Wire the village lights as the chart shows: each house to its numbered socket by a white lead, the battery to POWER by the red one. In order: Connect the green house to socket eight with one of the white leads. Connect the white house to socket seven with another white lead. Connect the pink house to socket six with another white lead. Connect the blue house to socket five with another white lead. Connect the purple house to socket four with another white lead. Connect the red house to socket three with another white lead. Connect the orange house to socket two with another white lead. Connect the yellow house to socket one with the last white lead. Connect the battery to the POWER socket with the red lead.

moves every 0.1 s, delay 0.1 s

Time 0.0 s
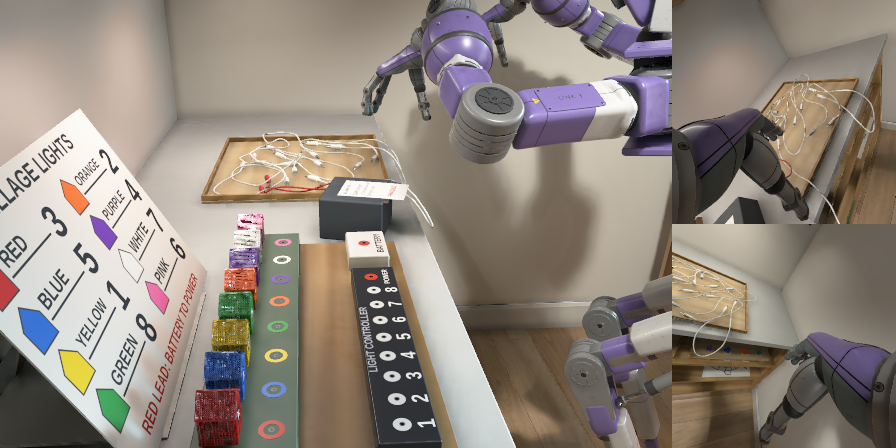C524 R591564650500600500414500551096t515488623i521606624m504606625r487607622e672552666 L532574562500600500586500449096t515512623i521394624m504394625r487393622e557559482

hold
Lm500502500
Li498500500m500519499r500511501
Li496500500m500544485r500542494
Li495500500m501556462r502564467
Lm502543456r503553448
Li498500500m502520467r503526454
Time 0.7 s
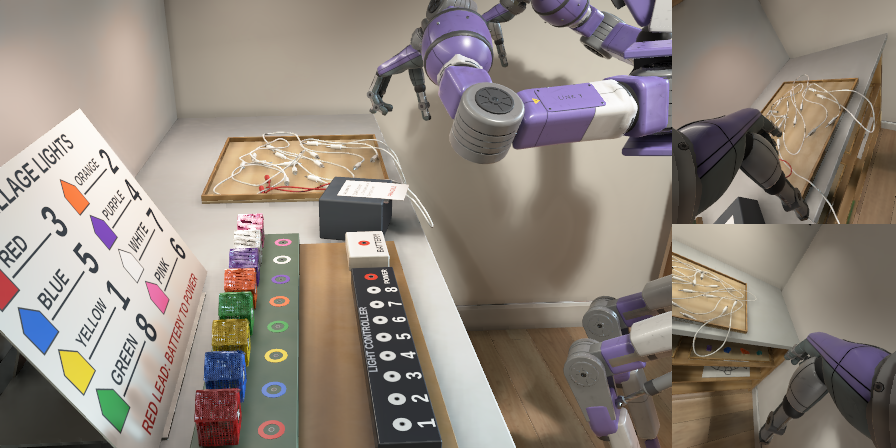C524 R591564650500600500414500551096t515488623i521606624m504606625r487607622e672552666 L532574562500600500586500449077t515512623i517395624m505446601r488448605e557559482

Lm501505486r501503475
Lm501501493r500500492
Lm500500495r500500496
Rm500498500 Lr500500498
Ri498500500m500481499r500489501
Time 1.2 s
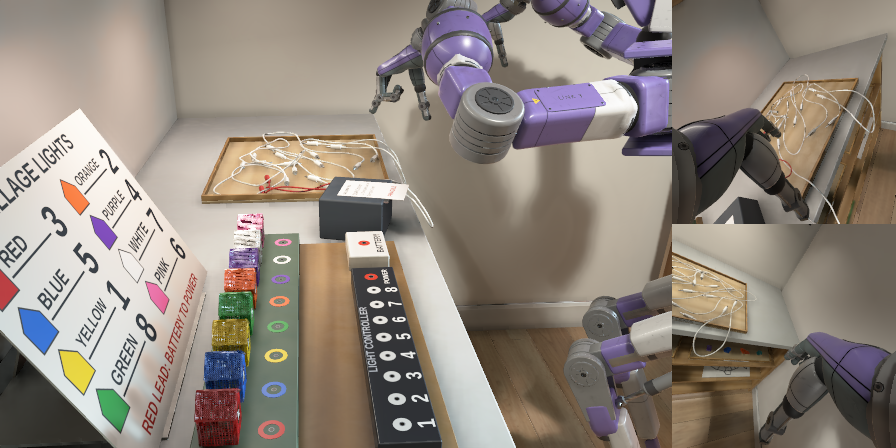C524 R591564650500600500414500551096t515488623i521606624m504606625r487607622e672552666 L532574562500600500586500449072t515512623i516395624m506457575r490460567e557559482

Ri496500500m500456485r500458494
Ri495500500m502444462r502436467
Ri496500500m502457456r503447447
Rm502480467r502475456
Rm501495486r501495477
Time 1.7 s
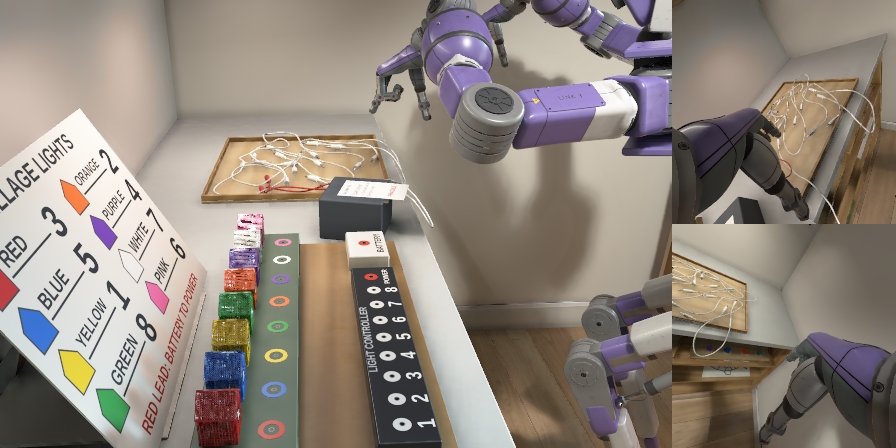C524 R591564650500600500414500551071t515488623i516605624m506544582r490540575e672552666 L532574562500600500586500449072t515512623i516395624m506457574r490460566e557559482

Rm500499493r500499493
Rm500500495r500500495
Rr500501496 B502499504
B507498514
B514496528
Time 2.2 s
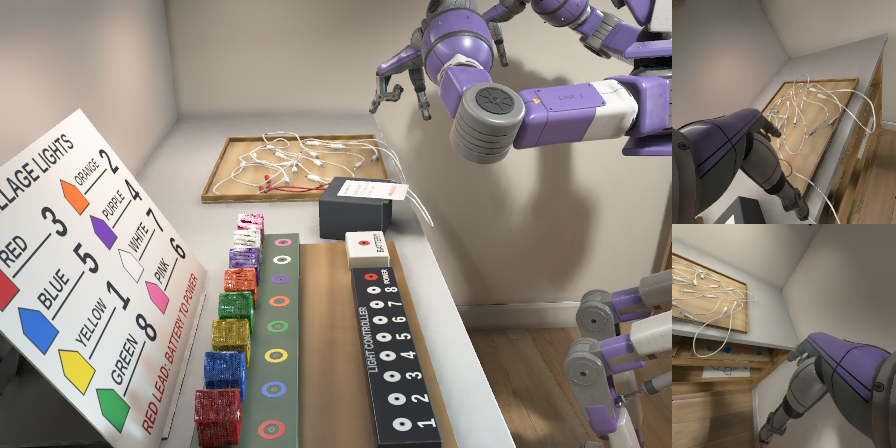C524 R590564649500600500414500551071t515488623i515605624m506543574r490540567e671552666 L532574562500600500586500449072t515512623i516395624m506457574r490460566e557559482

B520494542
B526493554
B532492565
B536491572
B538491577
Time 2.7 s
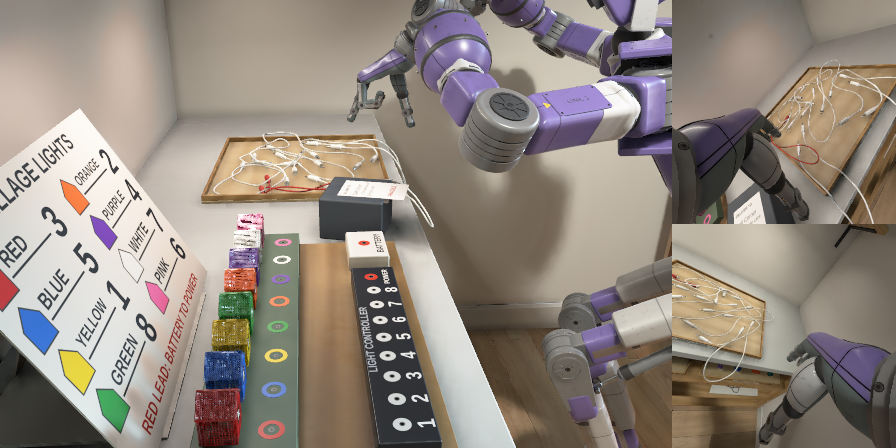C524 R561564641500600500406500534071t515488623i515605624m506543574r490540566e642552671 L520574544500600500594500466072t515512623i516395624m506457574r490460566e559559472

B538491578
B537491577
B535491573
B532492565
B527493557
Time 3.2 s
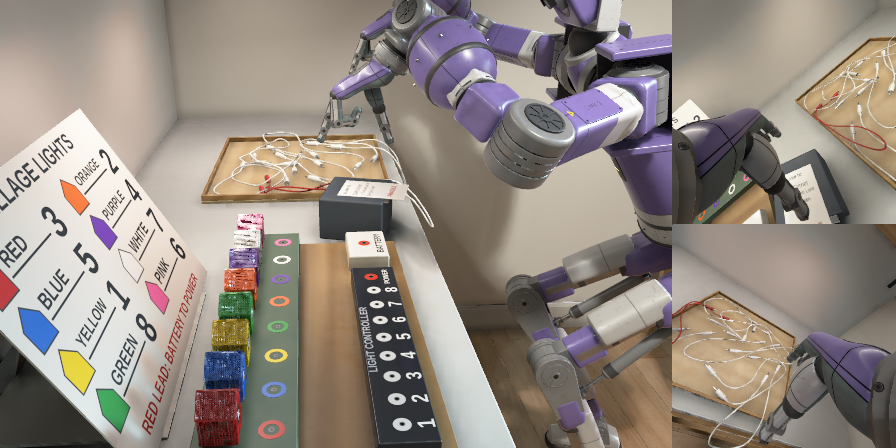C524 R521564619500600500400500508071t515488623i515605624m506543574r490540566e591552670 L508574515500600500600500492072t515512623i516395624m506457574r490460566e565559455

B522494546
B515496532
B509498518
hold
hold
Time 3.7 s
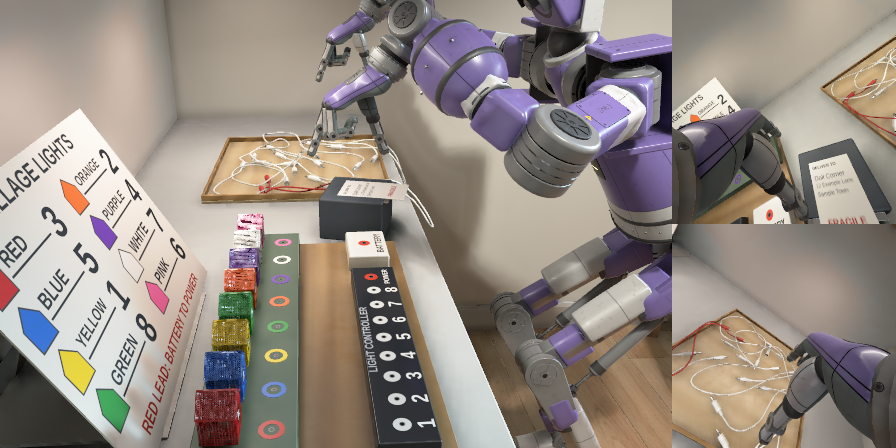C524 R506564605500600500400500495071t515488623i515605624m506543574r490540566e565552663 L505574500500600500600500505072t515512623i516395624m506457574r490460566e570559447

hold
hold
hold
R500504497500510500500t500503501i500492502
R500507494500520500500t500508501i500487501
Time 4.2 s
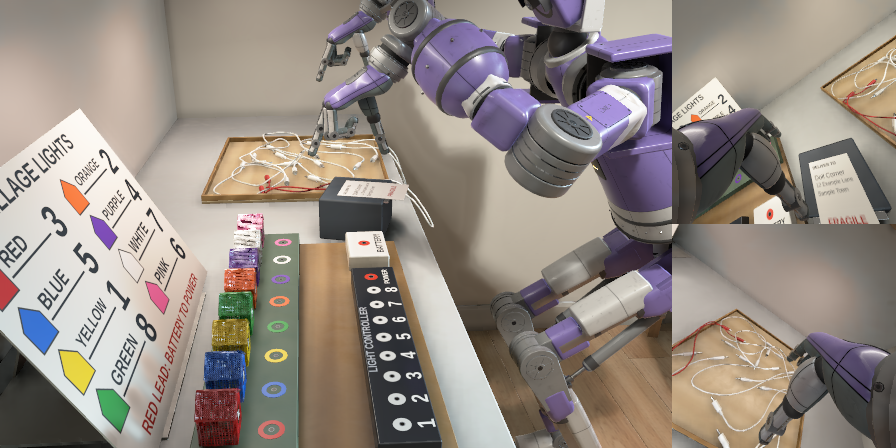C524 R506564605500600500400500500070t515488623i515604624m506543574r490540566e564552663 L506574500500600500600500505072t515512623i516395624m506457574r490460566e570559447

R500510492500528500500t500511501i500484498e487488487
R501512491500531500500t500511501i500488494e487480485
R502512492500532500500t500510498i500489486e488475484 Le500500500
R502512493500533500500t500511492i501489485e488474481
R502511493500533500500t500512485i501490488e488473479
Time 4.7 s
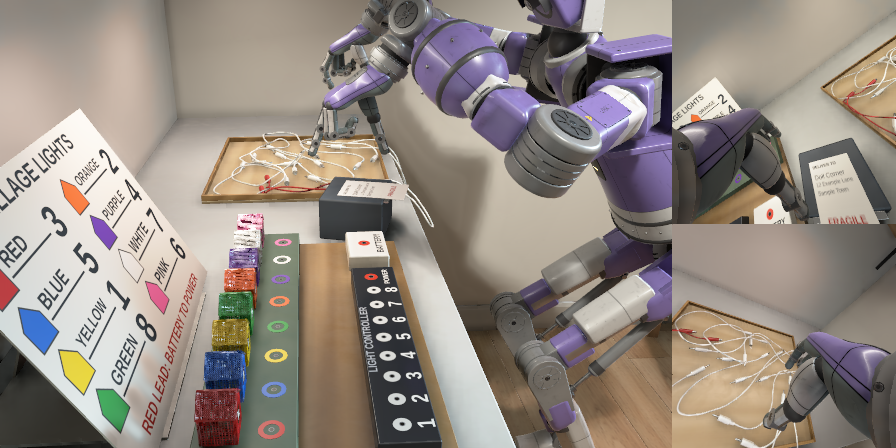C524 R507570601500600500411500546044t515503624i516582616m506543574r490540566e559545657 L506574500500600500600500505072t515512623i516395624m506457574r490460566e570560447

R502512493500533500500t500511484i501490495e488472475
R502511494500533500500t501510489i501490499e489474474
R502510495501533500500t501512495i500495500e490474472
R501509494500533500500t501510498i500496500e491476471
R501509494500533500500t500503499i500498500e492478471
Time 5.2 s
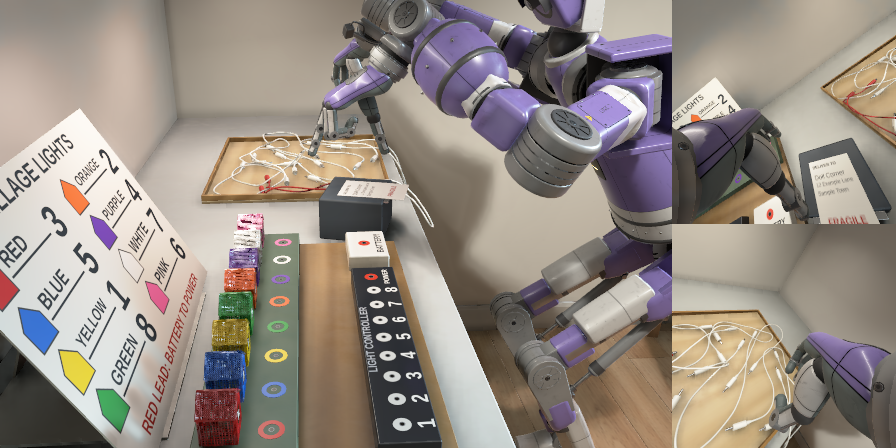C524 R508576598500600500458500591018t517523607i517569608m506543574r490540566e552529641 L506574500500600500600500505072t515512623i516395624m506457574r490460566e570559447

R501509494500533500500e492484472
R502508495500533500500t500499500e493487473
R502509495500533500500t501503500e493492475
R501509495500533500500t501504500e493494475
R501508495500532500500t500502499i500497499e494497479
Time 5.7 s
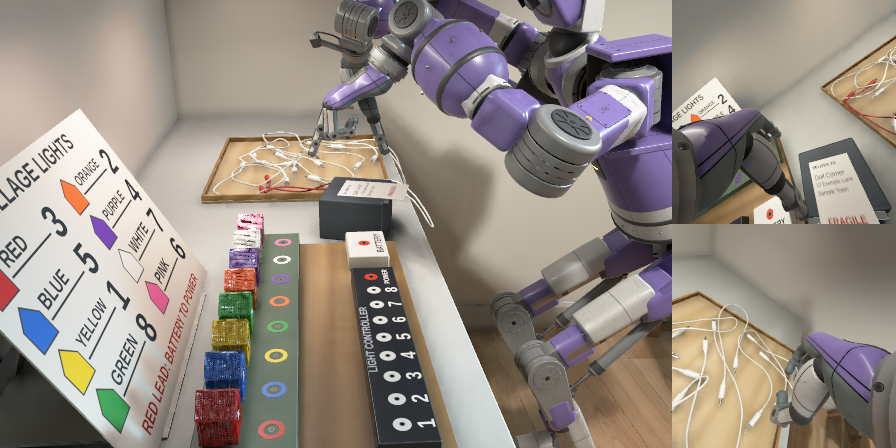C524 R508581595500600500516500599015t517525606i517567608m506543574r490540566e549523628 L506574500500600500600500505072t515512623i516395624m506457574r490460566e570559447

R501508495500533500500t500505498i501493497m500500498r500501498e494501482
R502508495500533500500t500501500i500499500m500500501r500501500e494503485
R502508495500533500500t500505499i500497499m500500499r500500499e494505488
R501507496500532500500t500499502i499504502m500500502r500499501e495507492
R501508497499533500500t500499501e494510496
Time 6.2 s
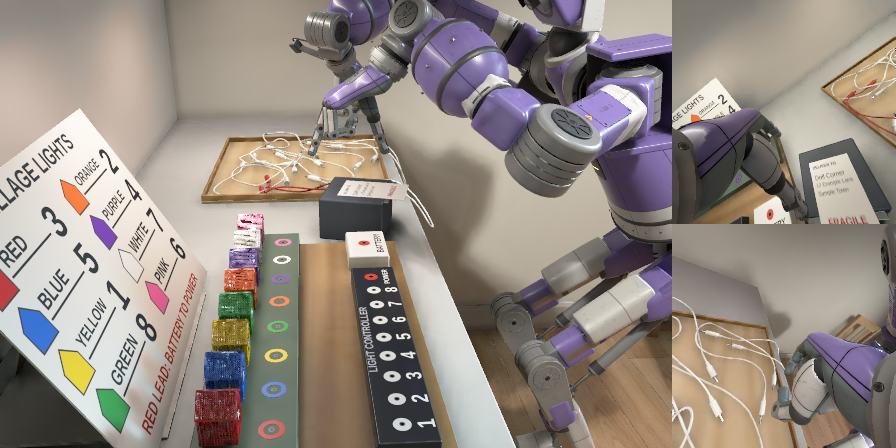C524 R509584593500600500564500577009t517529605i518564607m506543573r490541565e546524621 L506574500500600500600500505072t515512623i516395624m506457574r490460566e570559447

R501508496499533500500r500500501e495510499
R501507496500533500500i500501500e497509502
R501507496500532500500e498508504
R501508496500533500500e499509508
R501507496499533500500e501505511
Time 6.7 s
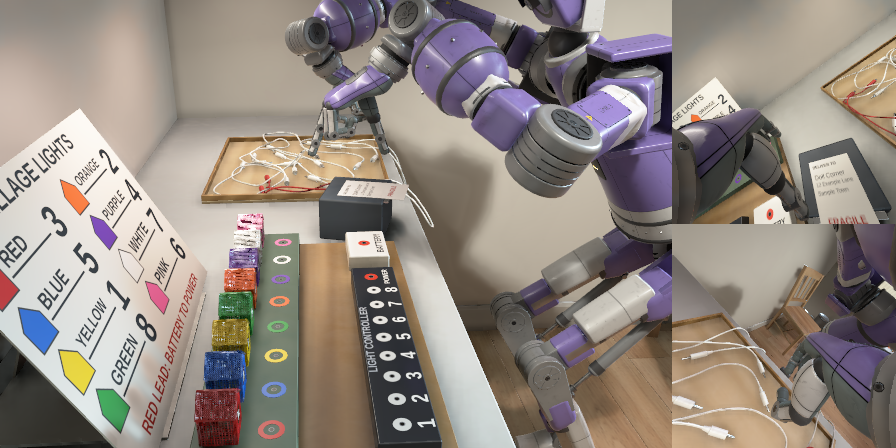C524 R510589590500600501597500523012t517528606i517567608m506543575r490540566e544529622 L506574500500600500600500505072t515512623i516395624m506457574r490460566e570560447

R501506497499533500500
R502506497500532500500
R502510496500531499500
R500521496499522500500
R499532496499513500500
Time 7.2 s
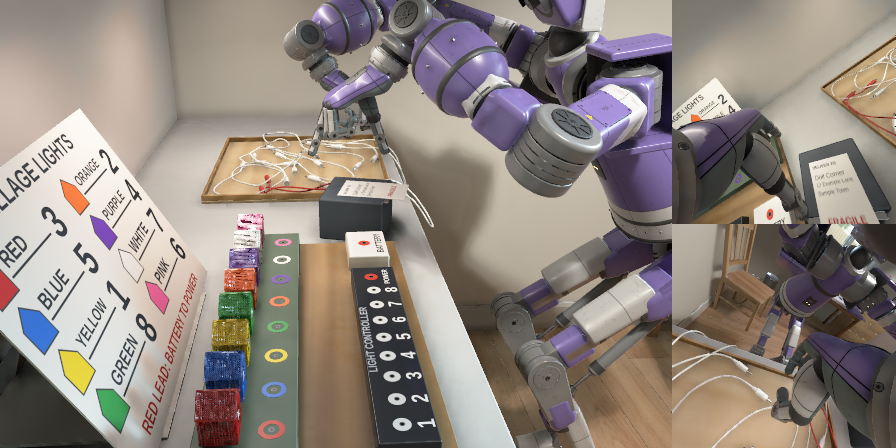C524 R510592589500600500596500472012t517528606i517567608m506543575r490540566e545531628 L506574500500600500600500505072t515512623i516395624m506457574r490460566e571559447

R499525497500505500500
R500510499500502500500
R500501500
hold
hold
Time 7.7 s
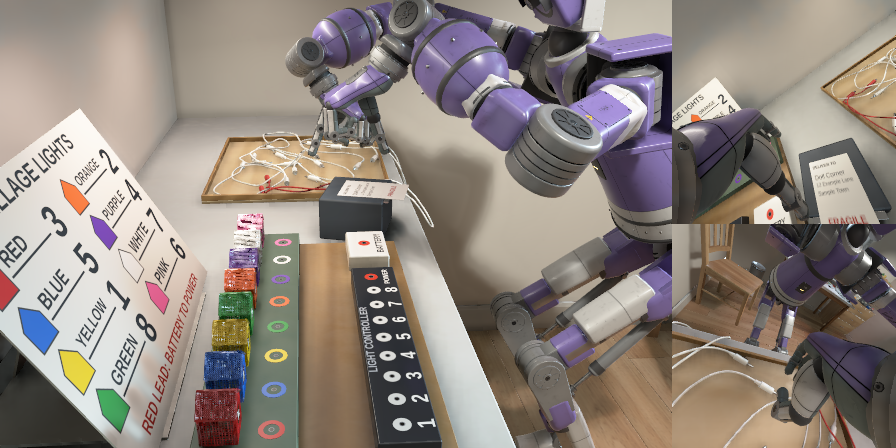C524 R510601588500600500594500465012t517528606i517567608m506543575r490540566e544535630 L506574500500600500600500505072t515512623i516395624m506457574r490460566e571559447

R501514497
R502528495500499500500
R502534495
R501529496
R501522498
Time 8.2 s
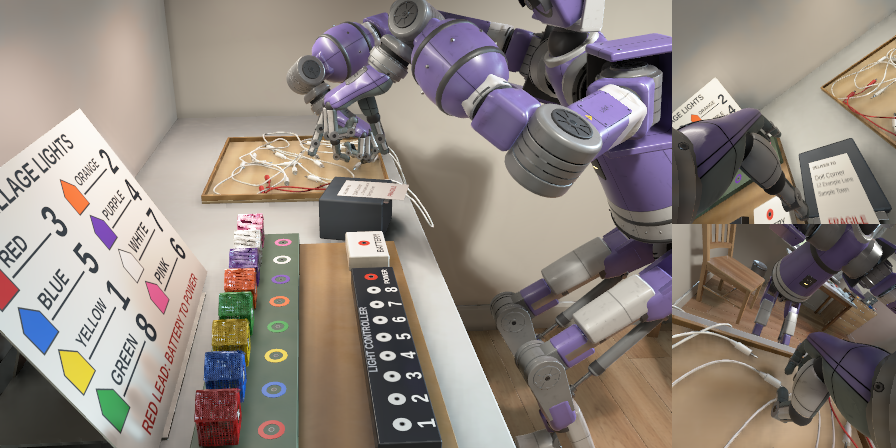C524 R511613586500600500594500466012t517528606i517567608m506543575r490540566e542541629 L506574500500600500600500505072t515512623i516395624m506457574r490460566e571559447

R500511500
R501507500t500499501
hold
hold
Rt500499502
R501505500
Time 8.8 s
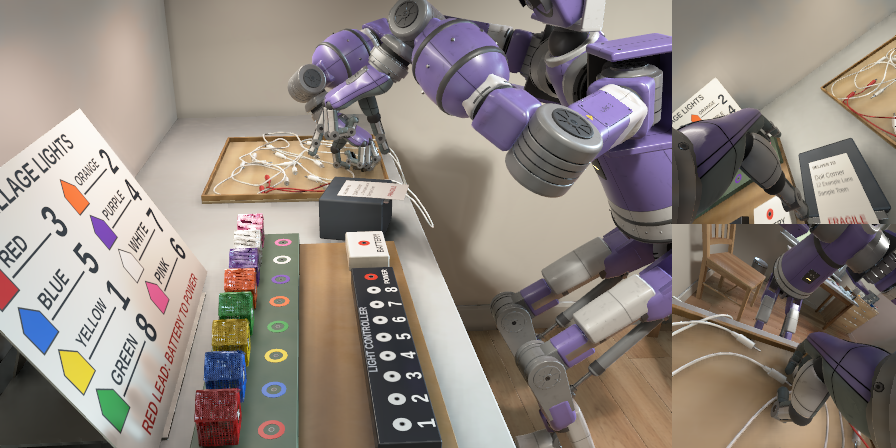C524 R511614586499600500594501466012t517528605i518566607m506543575r490540566e542542629 L506574500500600500600500505072t515512623i516395624m506457574r490460566e571559447

R501498500t500498503i499500502
R501488500
R500478500i500500501
R500472500t500501500i500500499
R500473500t500501499
R500478501
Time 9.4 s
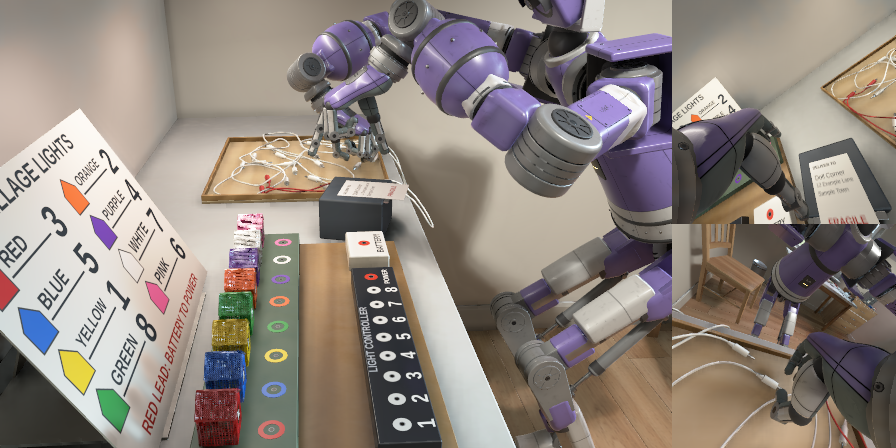C524 R511606586500600500594500466013t517526608i517567609m506543575r490540566e543539629 L506574500500600500600500505072t515512623i516395624m506457574r490460566e571559447

R500487501500500500500
R500495500
hold
hold
hold
R501513503
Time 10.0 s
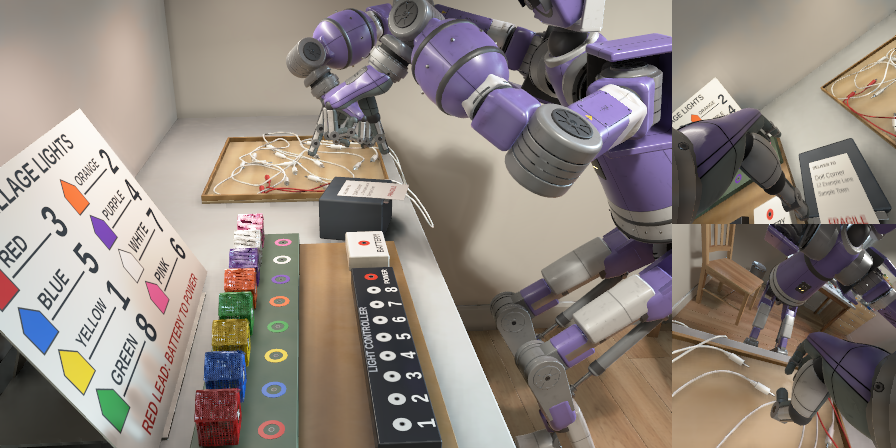C524 R511600586500600500594500466013t517527607i517567608m506543575r490540566e544536630 L506574500500600500600500505072t515512623i516395624m506457574r490460566e571559447

R501526505
R501531505
R501527504
R501518502
R500510501
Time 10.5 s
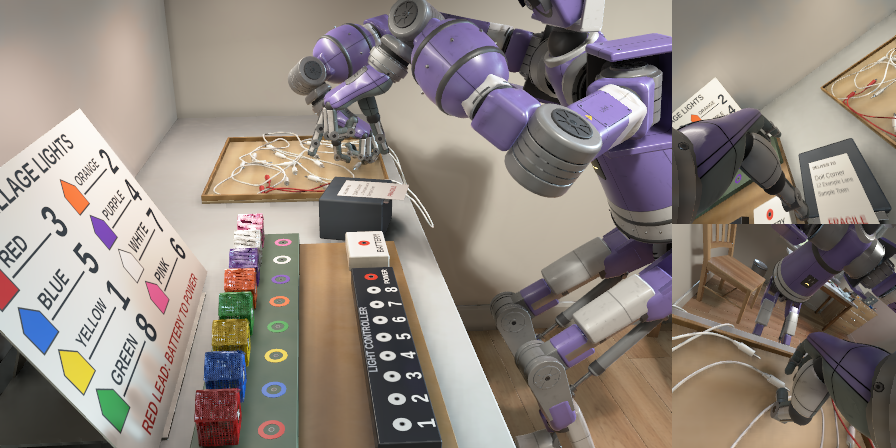C524 R511611587500600500594500466013t517527607i517567608m506543575r490540566e543541631 L506574500500600500600500505072t515512623i516395624m506457574r490460566e571559447

R500504500
R500502500
hold
hold
hold
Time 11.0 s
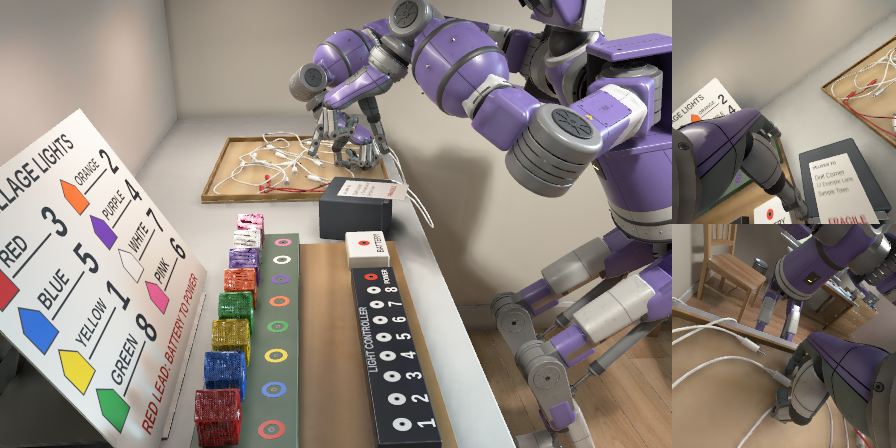C524 R511614588500600500594500466013t517527607i517567607m506543575r490540566e543543631 L506574500500600500600500505072t515512623i516395624m506457574r490460566e571559447

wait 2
Rt500501500i500499501
Rt500505500i500495501
hold
Ri500495500
Ri500495500
Rt500502500i500495500
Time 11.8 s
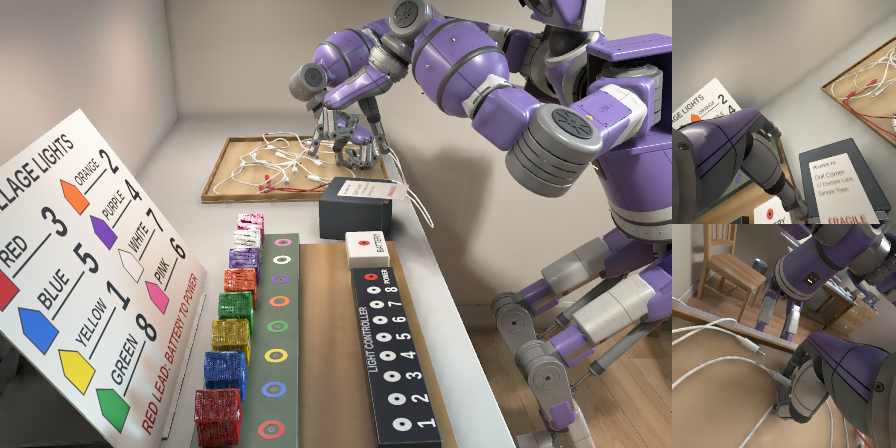C524 R511614588500600500594500466007t517531607i518562608m506543575r490540566e543543631 L506574500500600500600500505072t515512623i516395624m506457574r490460566e571559447

Rt500502500i500495500
Rt500503500i500495500
Rt500504499i500495500
Ri500495500
Rt501505497i501495497m500500499r500500499
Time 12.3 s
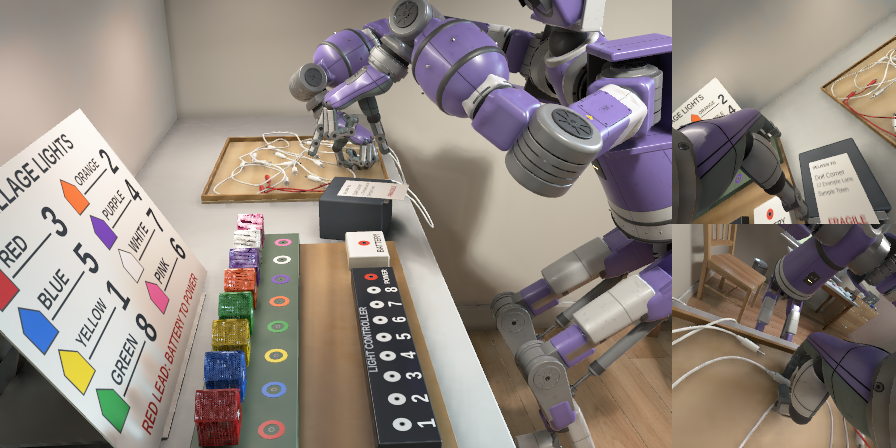C524 R511614588500600500594500466001t517534607i518556608m506543575r490540566e543543631 L506574500500600500600500505072t515512623i516395624m506457574r490460566e571559447

Rt502513492i503488492m500500497r500500497
Rt503521487i504481486
Rm500500497r500500497
Rm500500497r500500497
Rm500500497
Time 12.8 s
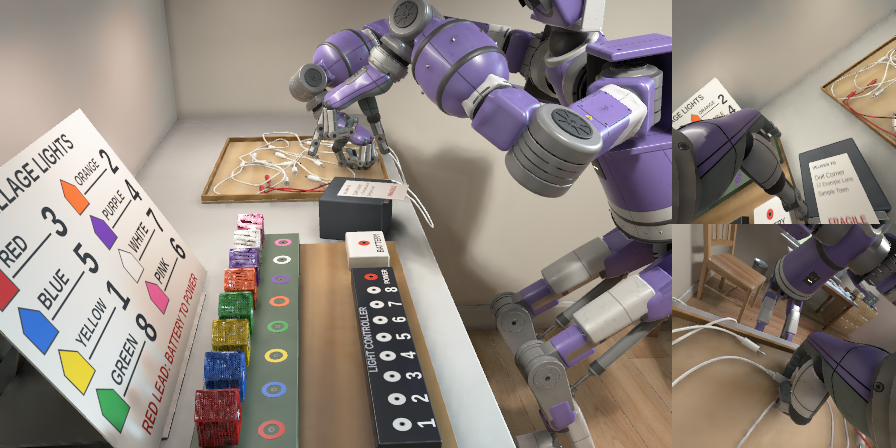C524 R511614588500600500594500466000t517536605i519555607m506543572r490540563e543543631 L506574500500600500600500505072t515512623i516395624m506457574r490460566e571559447

Rt503519489i504481487m500500497r500500497
Rm500500497r500501497 Lt500499500i500501500
R500491500 L499500502502499499500t500494502i500506502
R500478500m500500497r500501497e502486499 L498499505505498498500t500489501i500511501
R499468497501493500500 L497498509508496496500t500486501i499515499
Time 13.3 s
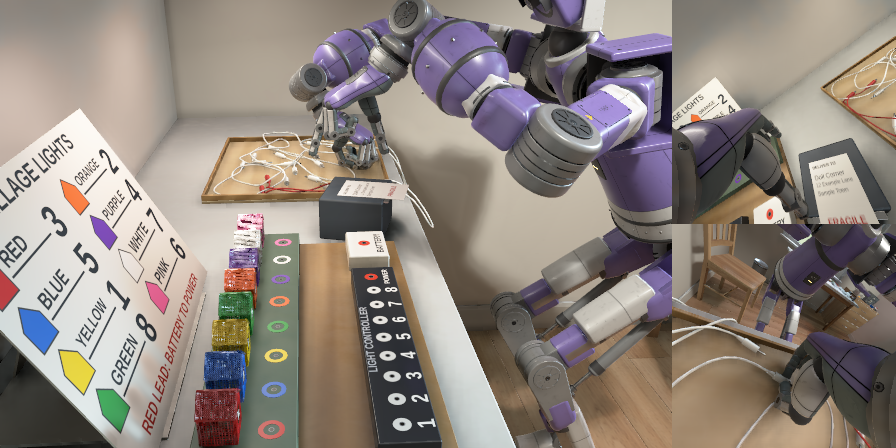C524 R511612588500600500594500466000t518536605i519555608m506543567r490541559e544540631 L505574500501600502600499506067t515509624i516398625m506457574r490460566e570560447

R498468493502482500500 L496497511511495496500t500488498i500512496
R496475489502473500500m500501498r500501499 L494497513512495495500t500491493i500510489
R496487488503469499500 L494498513513495495500t500490487i501511484
R496493487504468500500 L495497514513494494500t501489484i501511486
R496494485504467501500 L495497514513494494500t501490488i501510493
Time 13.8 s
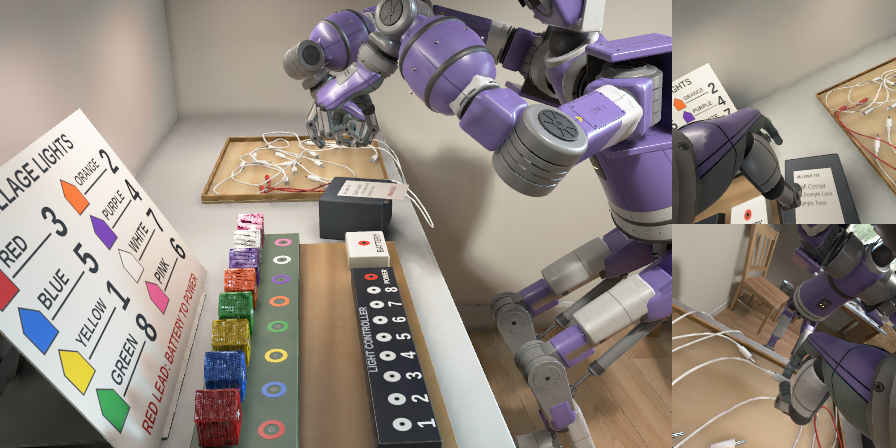C524 R510600584500600502600500498000t518536605i519555608m506544564r490542556e542536621 L503572507507598520599490512039t516492619i516418615m506457574r490460566e567560450

R495493485505466501500 L495497514513494495500t501488493i501510498
R496494485506467502500e499492469 L495498514514494495500t500490498i500505500
R496494485506467503500e502489474 L495498514514494495500t500496499i500505500
R496493485506467504500e505486479 L495498514513494494500i500503500
R496493485506468505500e506485483 L495498515513494494500t500501500
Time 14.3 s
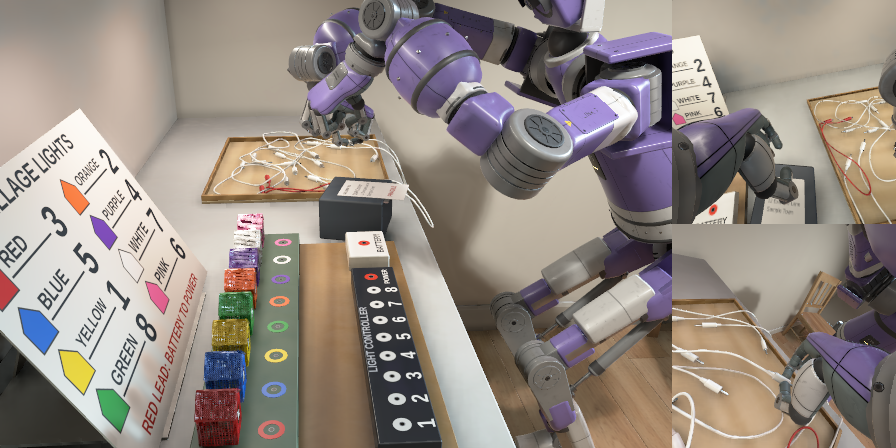C524 R507596576492599510580500560000t518536605i519555608m506544563r490543556e541532603 L501571516514588546595475519018t517476606i517431608m506457574r490460566e563563454

R496493485506468507500 L495498515514494495500t500499500i500502500
R497493484505468508500 L495497514514494495500t500496500
R497493484505469509500 L496498514513494494500t500499500
R496492484504469511500 L495498515513494495500t501495499i501505498m500500499r500500498
R496493484503469513500 L495499515513494495500t501498500i500500499m500500501r500500499
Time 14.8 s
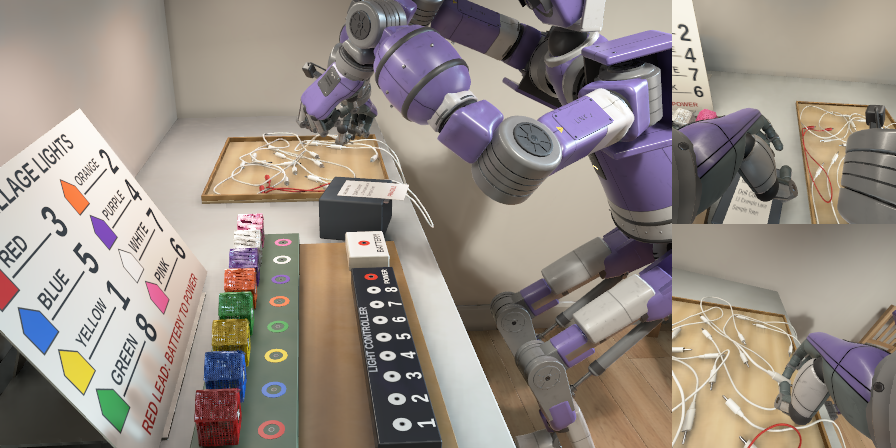C524 R505593569475596511540500592000t518536605i519555608m506544563r490543556e543525599 L499569523516574565590462521015t517475606i517433608m506457574r490460566e561566456

R497493484502470514500e505489509 L496499515513494495500t501497499i501503499m500500499
R497493484501471515500e502495514 L496498514513494494500t500500501i499498501m500500501r500500501
R496492484499472517500e500500519 L496500517513494494500
R495492484497473518500e497507522 L497502521512495495500
R494493484494474520500e495513525 L499507523509496497500i500499500
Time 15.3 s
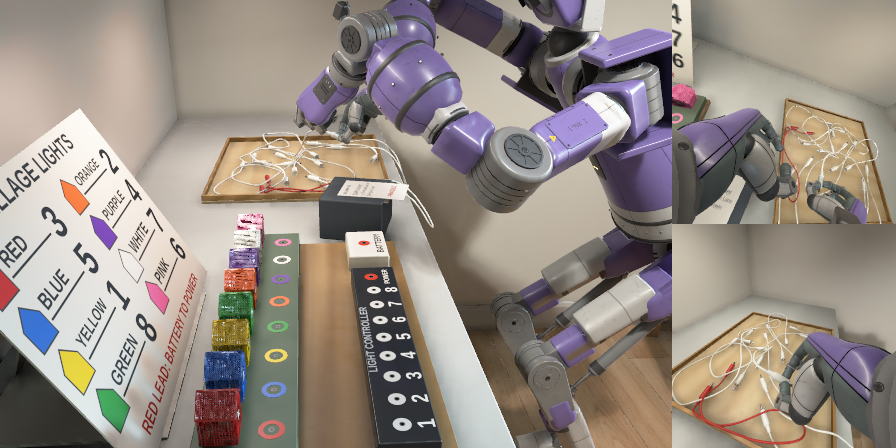C524 R502589560449586493487500599000t518536605i519555608m506544563r490543556e546520603 L496567532515555582583448520012t517472606i517434608m506457574r490460566e560571459

R494493484492475521500e495515527 L501509523
R495493484491477520500e497512524 L503511521
R495495487491481518500 L503509517500500500500
R497497491493487513500 L502507511
R499499496
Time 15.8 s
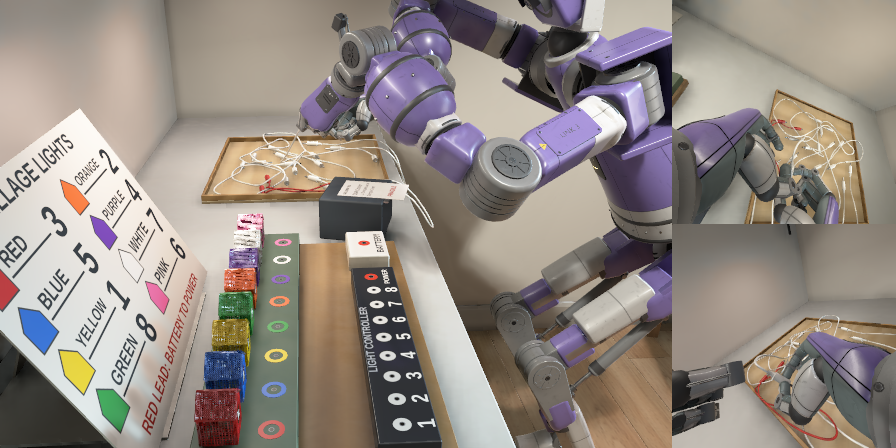C524 R498584550433562458447500585000t518536605i519555608m506544563r490543556e544526615 L497571543513548586581444519012t517473607i517433608m506457574r490460566e558575463

hold
hold
hold
hold
L500512508502499499500
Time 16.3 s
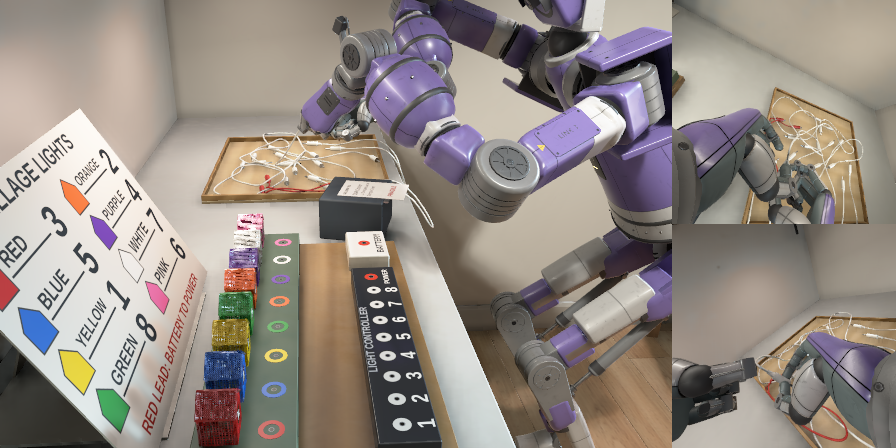C524 R498584549433557453443500582000t518536605i519555608m506544563r490543556e544527616 L497572544513548587581444519012t517473607i517433608m506457574r490460566e558576463

L501523516504499498500
L502523516e502512503
L502514511501500499500
L502506505
L501502502
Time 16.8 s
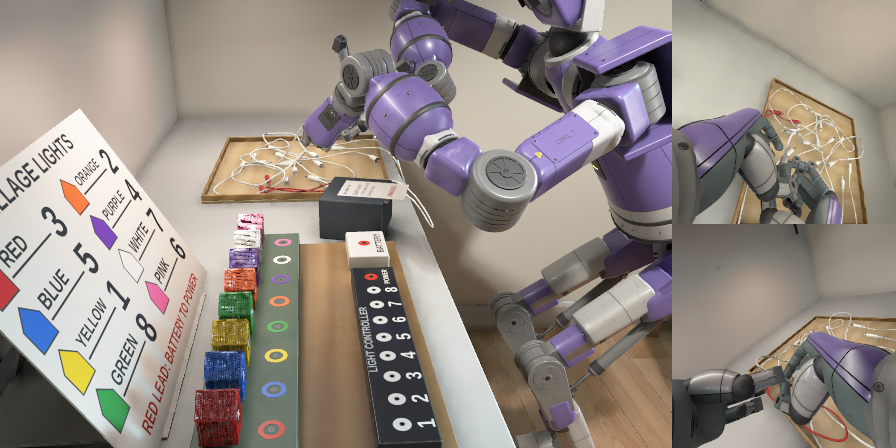C524 R498584549433557453443500582000t518536605i519555608m506544563r490543556e544527616 L498580550514545588580442517012t517473607i517433608m506457574r490460566e559580465

hold
hold
Lt500495499i500505500
hold
Lt500495500
Li500505500
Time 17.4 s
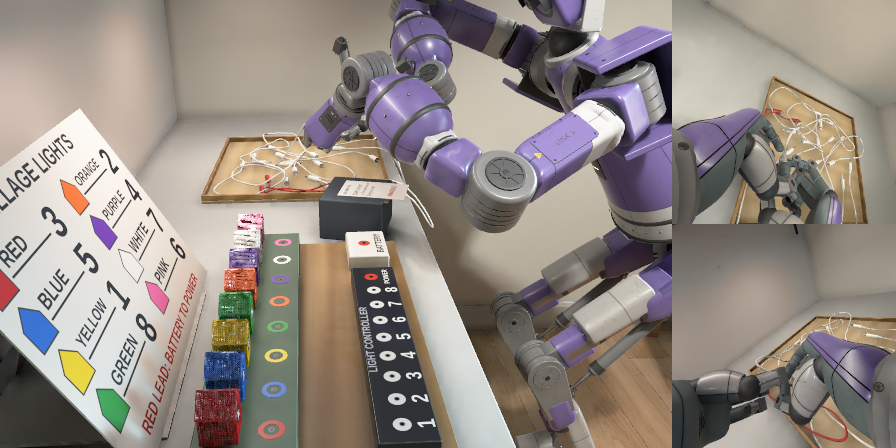C524 R498584549433557453443500582000t518536605i519555608m506544563r490543556e544527616 L498580550514545588579442517008t517470606i518437608m506457574r490460566e559580465

Li500505500
Lt500504500i501505500
Li501505500
Li501505500
Li500505500
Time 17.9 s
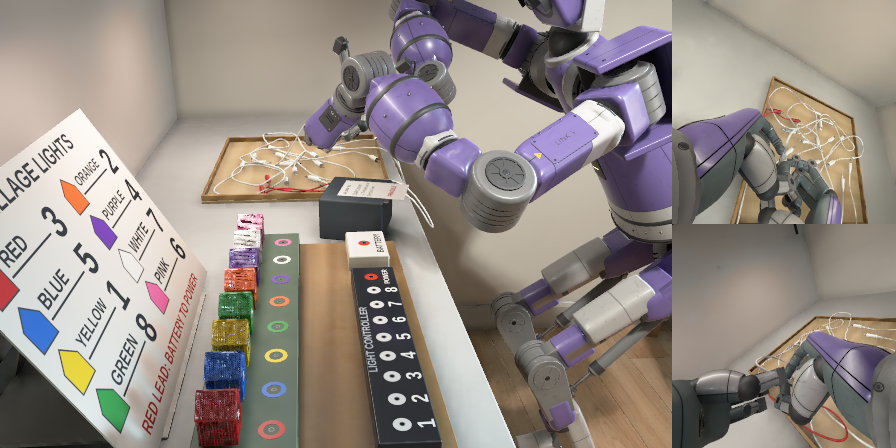C524 R498584549433557453443500582000t518536605i519555608m506544563r490543556e544527616 L498580550514545588580442517005t517470607i519443608m506457574r490460566e559580465

Lt500499499i500501499
Lt501494498i501505497m500500499r500500499
Lt501486494i502511492m500500497r500500497
Lt503481491i504517488
Lt502481490i503518486m500500497r500500497
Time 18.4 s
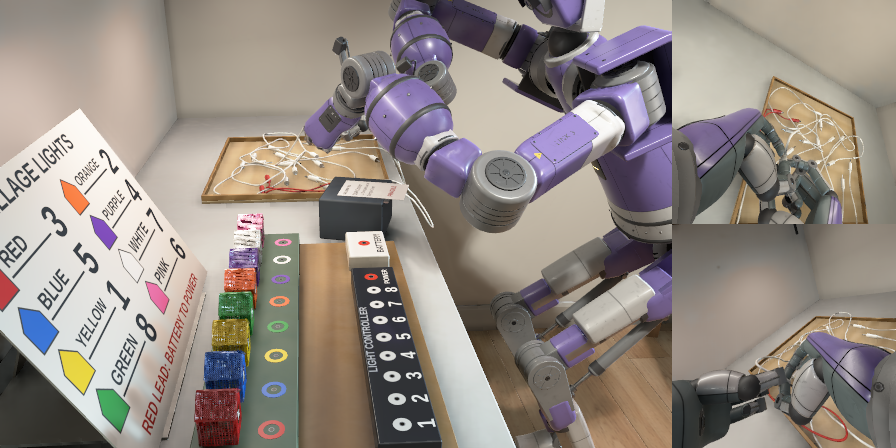C524 R498584549433557453443500582000t518536605i519555608m506544563r490543556e544527616 L498580550514545588579442517001t518468606i520446608m506457573r490460565e559580465

Lt502480489i503521485m500500497r500500497
Li504521484m500500497
Lt503480487m500500497r500500497
Lm500500497r500500497
hold
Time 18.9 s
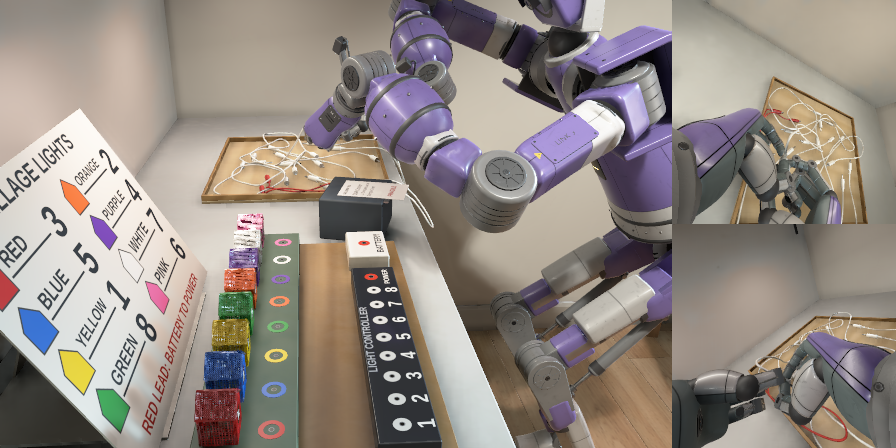C524 R498584549433557453443500582000t518536605i519555608m506544563r490543556e544527616 L498580550514545588580442517000t517466607i519445609m506457568r490460561e559580465

Rt501510495i502489494 Li505522483m500500497r500499497
Rt501500500i500499500
Rt500499500i499501500
Rt500498500i499501500 Lm500499498r500499499
Rt500498499i500502499
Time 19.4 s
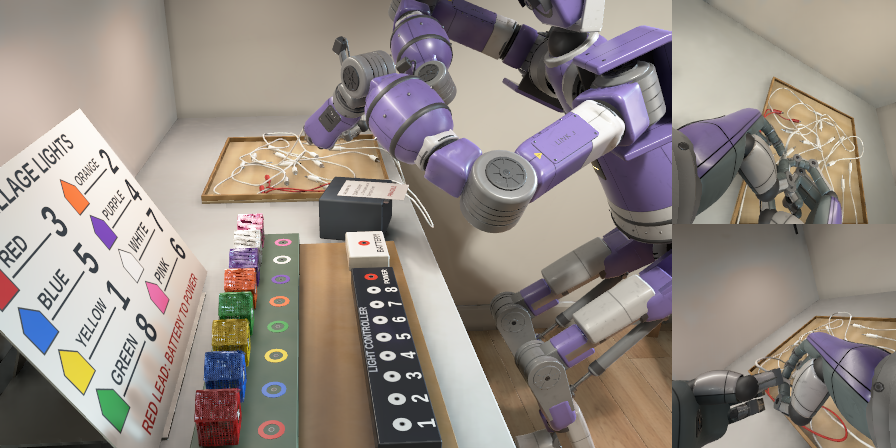C524 R498584549433557453443500582001t518535606i519557609m506544563r490543556e544527616 L498580550514545588580442517000t517466607i519445609m506457565r490459557e559580465

Rt500497500i500502499
Rt499491501i498510499m500499504r500499504
Rt499486501i497515499m500500506r500498506
Rt498484504i497518500m500500506r500498507
Rt498486507i498515504m500500506r500499505
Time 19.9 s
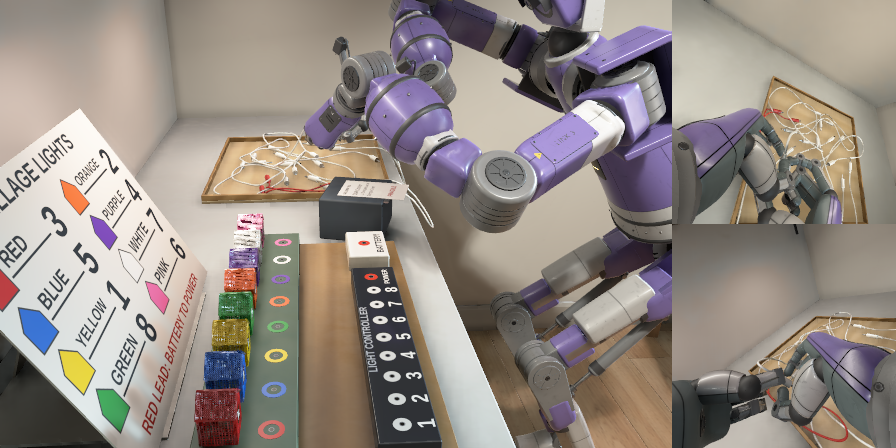C524 R498584549433557453443500582013t517526606i517566607m506543567r490541559e544527616 L498580550514545588579442517000t518466607i519445609m506456563r490458556e559580465

Rt499492504m500500505r500500504
hold
Rm500500502
hold
hold
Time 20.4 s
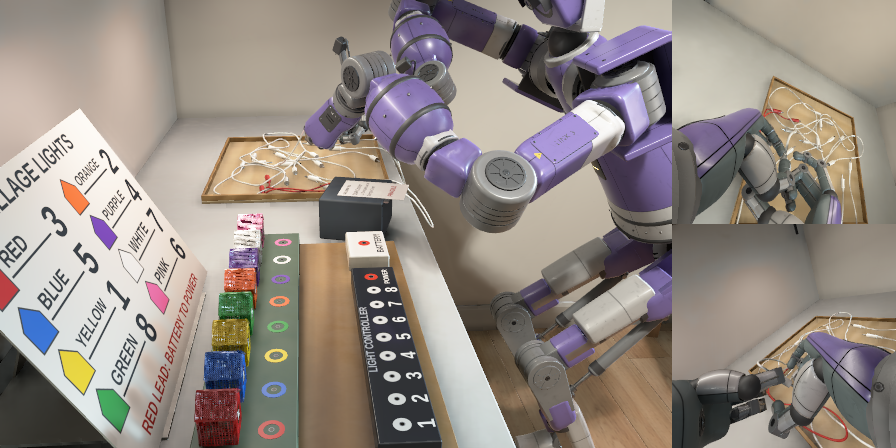C524 R498584549433557453443500582034t515513611i515581611m506544574r490541566e544527616 L498580550514545588579442517000t518466607i519445609m506456563r490458556e559580465

hold
R505495504 L491498495499499501500
R515487511 L475495487498498502500
R520484522504501497500 L460489483494495506500
R516488532511502492500e512489525 L451482486488491512500
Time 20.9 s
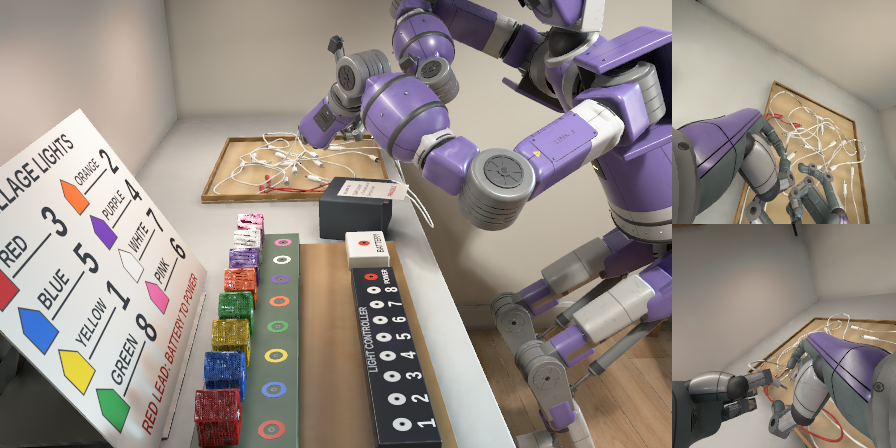C524 R501581551433557453443500582034t515513611i515581611m506543574r490541566e545525619 L493580548512546588580443519000t518466607i519445609m506456563r490458556e558579466

R509495538517503487500e511494526 L445478489482487517500t501481487i505522481m500499499r500499500
R504501541520503483500e511495523 L442475491480485519500
R502504539520502481500 L444476492480485519500
R503505539519501479500 L443475491480485519500
R505506538516499478500e508507523 L447477489483487516500
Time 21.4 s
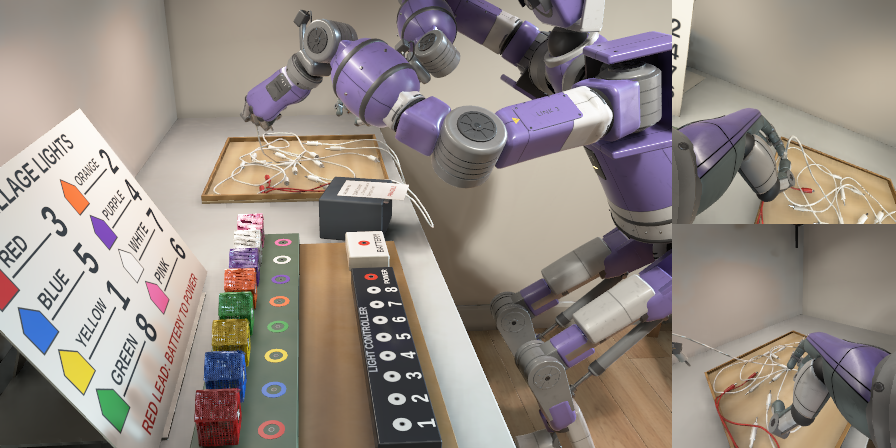C524 R507580573450584478445489583034t515513611i515581611m506543574r490541566e552520633 L462569541477570568584479550001t518466607i519445609m506455562r490457556e547562480

R506507538515497475500e508510525 L451476483488490512500
R507508537513496474500 L461479480493494508500
R508507535511494475500 L473483480
R508513530508495479500 L480486483
R506525520504496487500 L483489486
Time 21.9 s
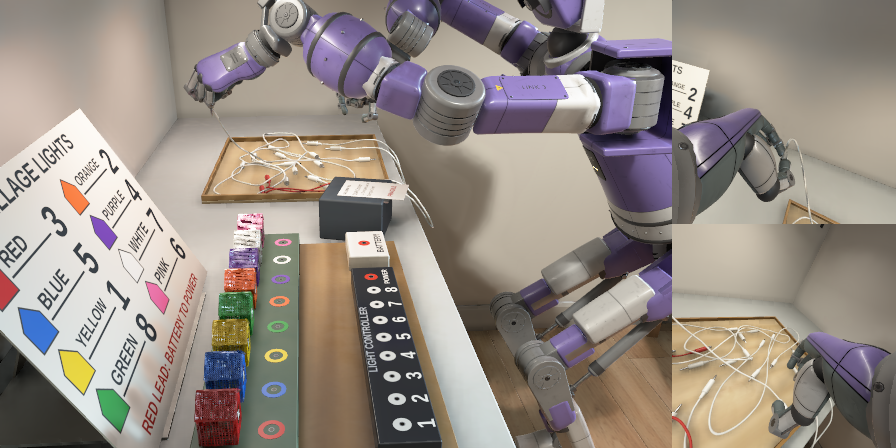C524 R511584591487599497437495577034t515513611i515581611m506543574r490541566e556523643 L442560532460574553579499561001t518466607i519445609m506455562r490457556e544553490

R504526510502498494500 L488493490
R502514503 L494496495
R501503500
hold
hold
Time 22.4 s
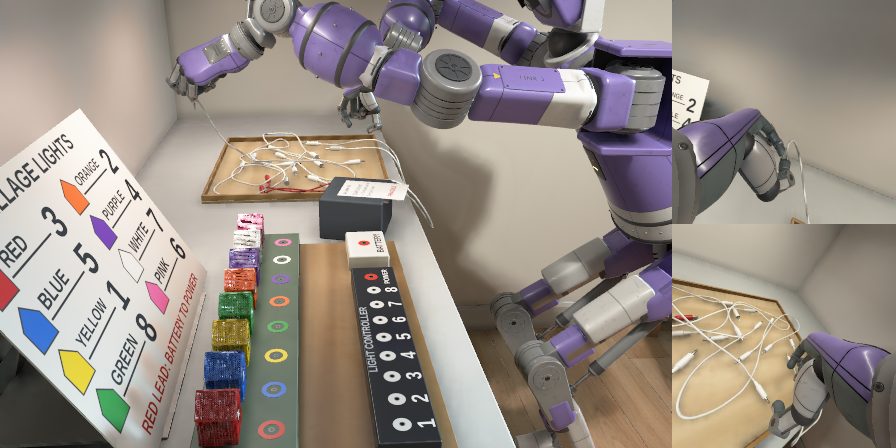C524 R514592596500600500434500575034t515513611i515581611m506543574r490541566e556527646 L437556528459574553579500561001t518466607i519445609m506455562r490457556e543549494

hold
hold
hold
hold
hold
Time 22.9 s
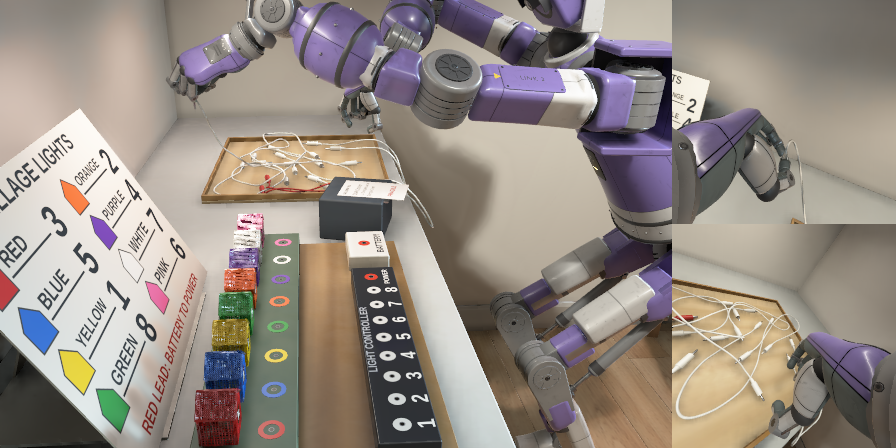C524 R514592596500600500434500575034t515513611i515581611m506543574r490541566e556527646 L437556528459574553579500561001t518466607i519445609m506455562r490457556e543549494

hold
hold
hold
hold
hold
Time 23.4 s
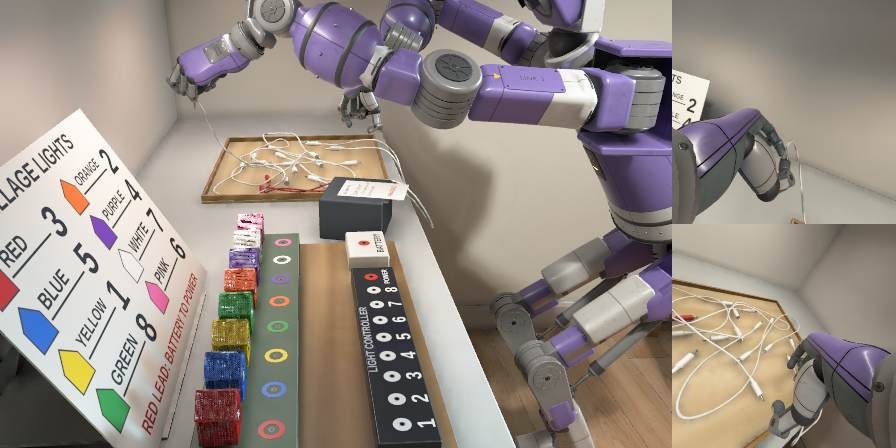C524 R514592596500600500434500575034t515513611i515581611m506543574r490541566e556527646 L437556528459574553579500561001t518466607i519445609m506455562r490457556e543549494

R498509500500509500500t501504496i501496496
R496519499500518500500t501509496i501491496
R495527498500525500500t501511496i501489497e482510479
R495530498500528500500t501510498i501493499e481513476
R495530499500525500500t500502499i500495500
